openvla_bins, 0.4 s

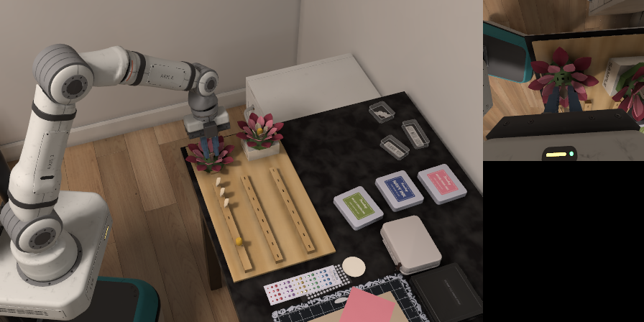R -82 -25 1595, 9 78 62, 94 -27 21, 16. Base. Camera 1258, -2 -65 -76

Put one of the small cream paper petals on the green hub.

128 129 130 128 128 128 31 128 128 128
